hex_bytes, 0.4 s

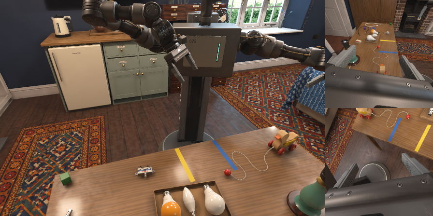R 113 313 768, 55 80 -25, -58 14 -80, 110. L 584 298 588, -89 31 -34, -29 19 94, 110. Camera 1378, 0 54 84, 100 1 0

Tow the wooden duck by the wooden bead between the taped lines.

9667589278BD7D27000007348FE4F592C7C479D000
